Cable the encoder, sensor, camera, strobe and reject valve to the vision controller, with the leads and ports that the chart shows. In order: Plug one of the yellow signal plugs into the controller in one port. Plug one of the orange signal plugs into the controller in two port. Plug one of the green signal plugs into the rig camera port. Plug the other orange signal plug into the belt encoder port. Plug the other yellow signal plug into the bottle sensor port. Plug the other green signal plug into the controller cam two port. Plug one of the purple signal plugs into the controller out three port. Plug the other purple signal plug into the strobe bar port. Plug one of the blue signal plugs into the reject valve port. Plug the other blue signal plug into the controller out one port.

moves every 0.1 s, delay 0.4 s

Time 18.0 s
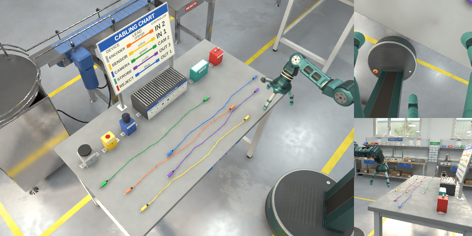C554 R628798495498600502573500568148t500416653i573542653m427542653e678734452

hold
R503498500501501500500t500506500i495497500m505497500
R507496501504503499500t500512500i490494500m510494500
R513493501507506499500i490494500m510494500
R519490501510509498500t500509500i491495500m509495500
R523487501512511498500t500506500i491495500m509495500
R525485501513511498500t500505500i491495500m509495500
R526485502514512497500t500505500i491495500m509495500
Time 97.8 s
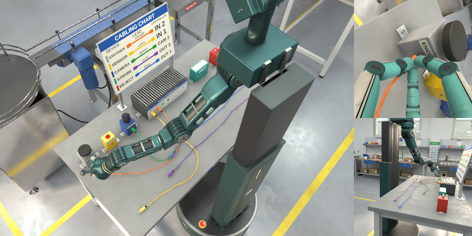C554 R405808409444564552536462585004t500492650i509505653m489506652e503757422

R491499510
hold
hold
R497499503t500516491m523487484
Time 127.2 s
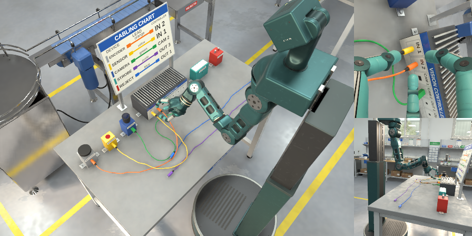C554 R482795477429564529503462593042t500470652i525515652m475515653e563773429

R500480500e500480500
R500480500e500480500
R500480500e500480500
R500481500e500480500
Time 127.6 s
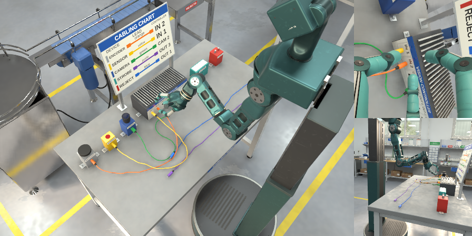C554 R482784477429564529503462593042t500470652i525515652m475515653e563763430

R500480500e500480500
R500482500e501480499
R500487500e502480498
R500494500
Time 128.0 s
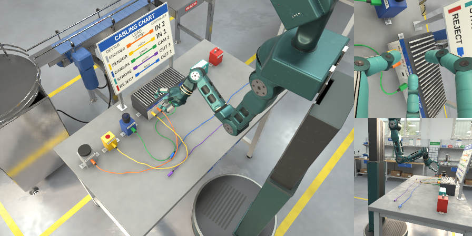C554 R482776477429564528503462593042t500470652i525515652m475515653e563755430

hold
hold
hold
hold
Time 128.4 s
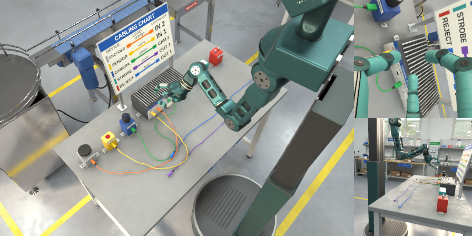C554 R482768477429564529503462593042t500470652i525515652m475515653e563746429

R502504494500496500500
R505510487500492500500
R508516479500489500500
R509521473500485500500
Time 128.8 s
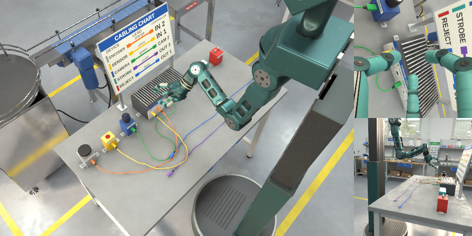C554 R482768477429564528503462593042t500470652i525515652m475515653e563745429

R511525468500482499500
R511527466501481499500
R511527466501481499500
R512527466500481499500
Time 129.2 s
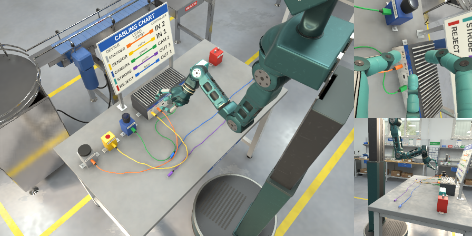C554 R484773470426564519491462592042t500470652i525515652m475515653e566746427

R512526466500481500500
R512525466500481500500
R512524465499481500500
R512523463499481501500
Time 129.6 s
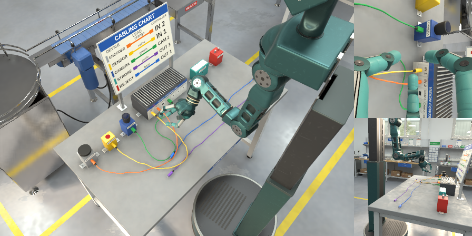C554 R488784457424565501468461586042t500470652i525515652m475515653e569747422

R513521462499481502500
R513520463499481502500
R512520464499482502500
R511520465499483501500
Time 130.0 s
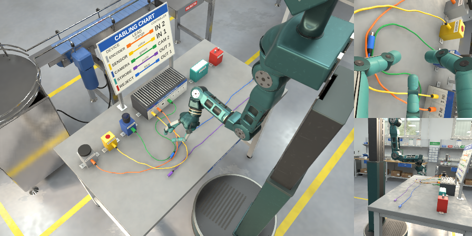C554 R493795441427564478444461574042t500470652i525515652m475515653e572747419

R509517469499485501500
R506514474499487501500
R501510480499491501500
R496506487
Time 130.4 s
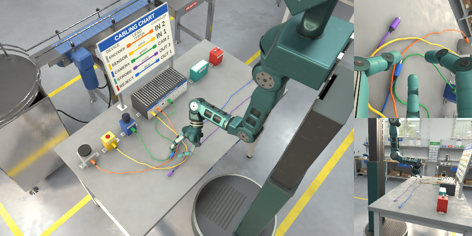C554 R500805421435561455425460553042t500470652i525515652m475515653e574747416

R497503493500499500500
hold
hold
R494506495499498499500t500503500i498499500m503498500
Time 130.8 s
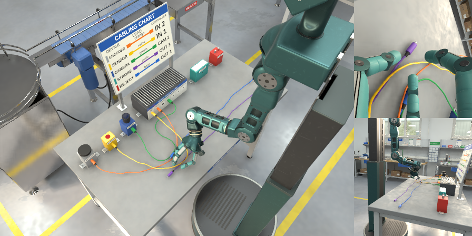C554 R501811410442560444418459541042t500470652i525515652m475515653e573747416

R488512490499497499500t500505500i496498500m505497500
R487513489500497500500
R489511490500497500500t500505500i496498500m505497500
R492508493t500505500i496498500m505497500
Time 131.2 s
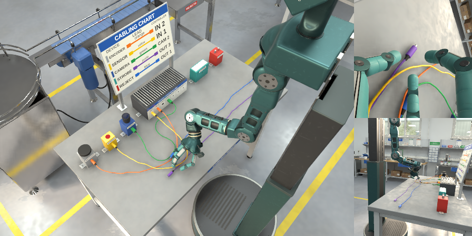C554 R501811409443560444418459540042t500470652i525515652m475515653e573747416

R496505496t500505500i496498500m504497500
R499504497t500505500i496498500m503498501
R500502498500500499500t500505500i496498500m502499501
Rt500505500i496498500m502499501
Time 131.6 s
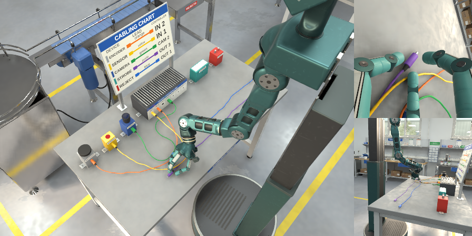C554 R495817404446559441416460537030t500476652i521512652m481511652e566747419

R501502498t500505500i496498500m503498501
R501502499t500505500i496497500m503498501
R501503499t500499500i496497500m498501501
R501504499i496497500
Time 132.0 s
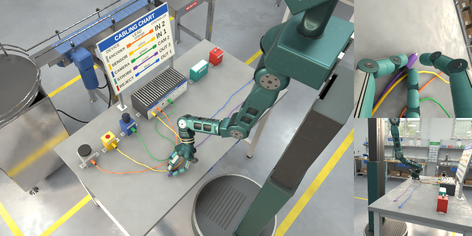C554 R494818404446560441416460537019t500482652i518510652m487508652e564746420

R501505499t500499499i495497500
R501506499i495497500
Ri495497500
R502507499i495497499
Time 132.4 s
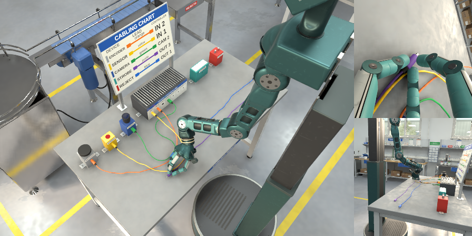C554 R494818404446559441416460537012t500484653i513507653m489506652e564746420

Ri495497499
Ri495497500
Ri499500500m498501501
Rt500510495i486492490m512493493
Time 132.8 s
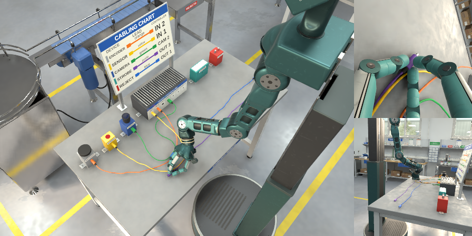C554 R494818404445559441416459537008t500484652i507504653m489506651e564746420

Rt500522488i474485476m525486482
R502507499t500529482i466480465m533481472
hold
Ri467481467
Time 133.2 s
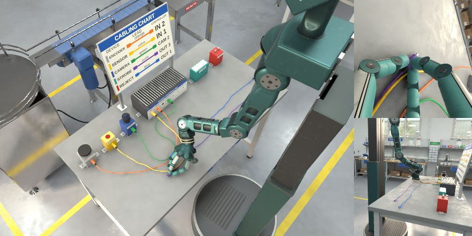C554 R494818404445559440416459537006t500484652i505503653m489506651e564746420

hold
hold
hold
Rt500524484i506504504
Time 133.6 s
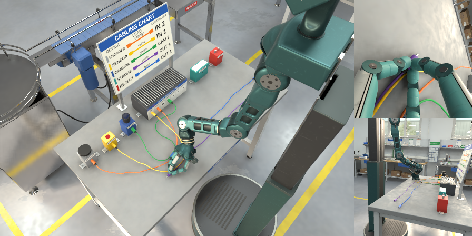C554 R494818403445558440417459537001t500489651i503502651m490506651e564746420

Ri513508506
Ri518510508
R502507499i510506504
Ri498499499
Ri492495497
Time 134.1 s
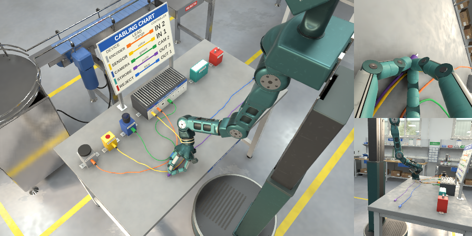C554 R494818404445558440417459537001t500489650i503502651m490506651e564746420

hold
hold
hold
R502504499
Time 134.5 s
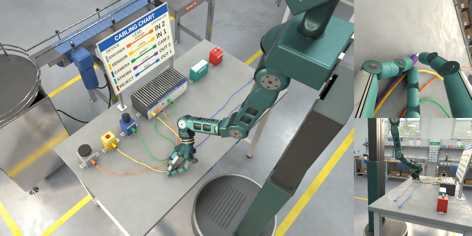C554 R494818404445559440416459537010t500490649i516509657m490506651e564746420

R502501499
R502496499
R502490499
R501488500
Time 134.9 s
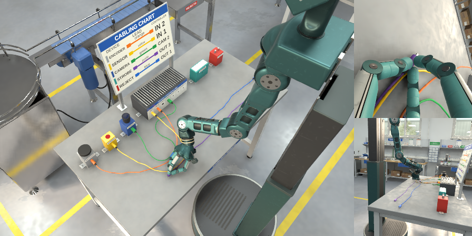C554 R494818404445559441416459537004t500490649i509505654m490506651e564746420

R501490500
hold
hold
hold
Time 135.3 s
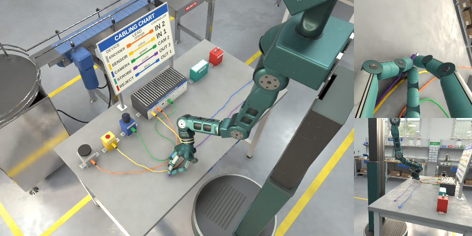C554 R494816403446560441416460537004t500491649i509505654m490506651e566747419

hold
hold
R505494499500503500500
R510488499501506499500
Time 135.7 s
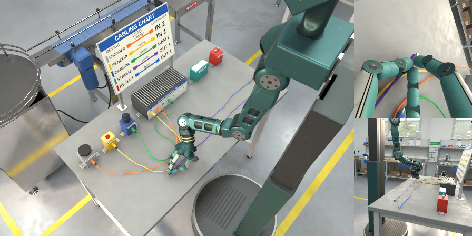C554 R495813403446560441416460537004t500491649i509505654m490506651e567747419

R515485505502510498500
R517485515501514499500
R518488528501516499500
R516491538501518499500
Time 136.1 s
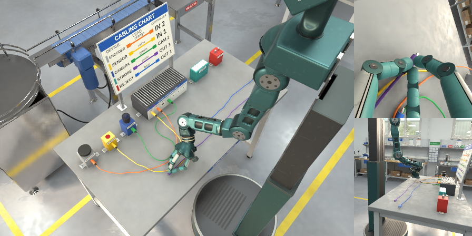C554 R495812403445560442416460538004t500491649i509505654m490506651e568747418

R514493543500518499500
R513494545500518499500
R513495545501518499500
R513495545501518499500
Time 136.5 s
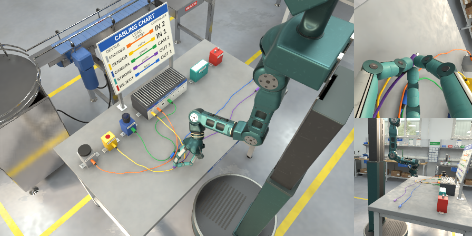C554 R502806410437563455424461553004t500491649i509505654m490506651e580747412

R513494545501518499500
R513494546501518498500
R512495548500519499500
R511497548500519499500
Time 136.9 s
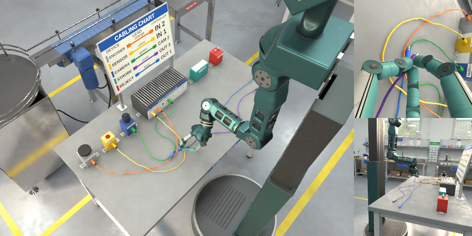C554 R508803430428564474441462571004t500491649i509505654m490506651e581747408

R509498549501518499500
R508500550501518500500
R508501551500518501500
R507501550500517501500
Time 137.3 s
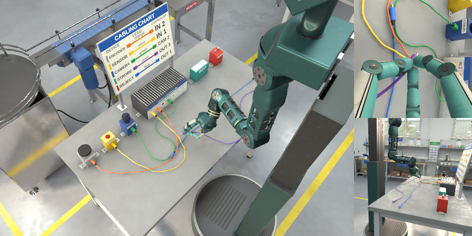C554 R514801451424565495462463585004t500491649i509505654m490506651e578747409

R507500551501517500500
R507500551501518500500
R506500551501518500500
R506501550500517500500
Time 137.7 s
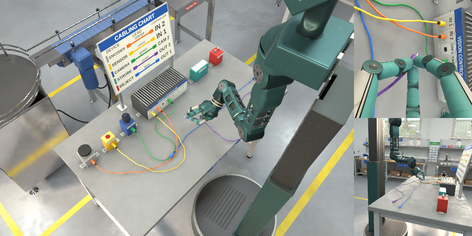C554 R518800470425565513483463591004t500491649i509505654m490506651e575747417

R504504547500517501500
R501508542501517501500
R495514531501514500500
R489517520501511501500
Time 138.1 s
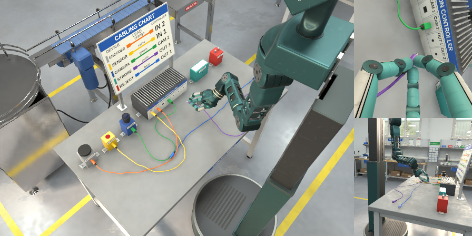C554 R521800494430564532508462592004t500491649i509505654m490506651e574746428

R488512513502507501500
R490506509
R494502505
hold
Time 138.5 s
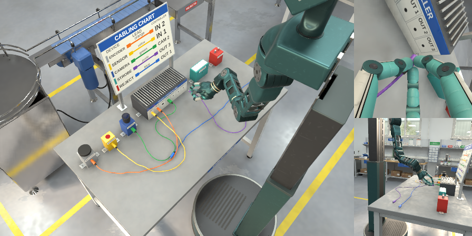C554 R522804515441563550533462586004t500491649i509505654m490506651e572744438

hold
R500500499
hold
hold
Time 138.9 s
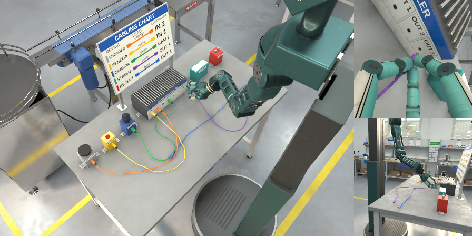C554 R518808520444562555539461584004t500491649i509505654m490506651e570743442

R498500501
R496500502499501499500
R496501503
R496501503
R495500503
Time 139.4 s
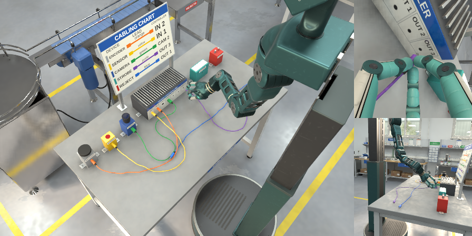C554 R518808520444562555539461584004t500491649i509505654m490506651e570743442

R495500503
R496500503
R496499504
R495498505500500500500
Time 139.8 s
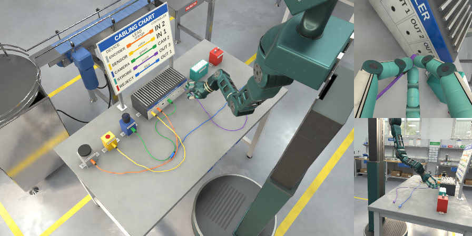C554 R517808521445563555539461584004t500491649i509505654m490506651e569742444

R494498506
R493499507
R493498508
R492498509
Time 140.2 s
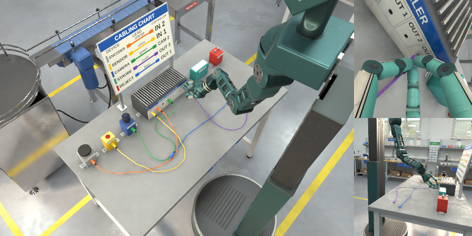C554 R515808522445563555539462584004t500491649i509505654m489506651e568741445

R490498510
R490498510
hold
hold
